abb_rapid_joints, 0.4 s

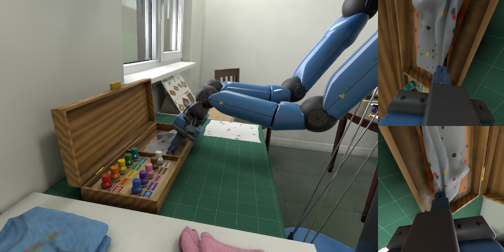R joints -18 26 69 -13 -69 -69, 678 -67 36, 50 -6 -87, 87 1 50, 2. L joints -13 24 73 -8 -68 -75, 677 102 36, 50 1 -87, -87 -1 -50, 2. Torso joints 640. Base. Camera 458 857 391, 20 -92 -33, -97 -23 4
T_ROB_R: MoveAbsJ [-18.4,26.4,69.2,-13.4,-68.7,-69.2], vmax, fine, tool0;
T_ROB_R: g_MoveTo 2.2;
T_ROB_L: MoveAbsJ [-13.5,23.7,73.4,-7.8,-68.3,-74.8], vmax, fine, tool0;
T_ROB_L: g_MoveTo 2.3;
Set_torso [640.2];
Set_base [0.0,0.0,0.0];

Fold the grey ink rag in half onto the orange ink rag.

T_ROB_R: MoveAbsJ [-18.1,27.6,69.2,-13.3,-69.8,-69.7], vmax, fine, tool0;
T_ROB_R: g_MoveTo 0.0;
T_ROB_L: MoveAbsJ [-13.2,25.0,73.4,-7.8,-69.6,-75.2], vmax, fine, tool0;
T_ROB_L: g_MoveTo 2.4;
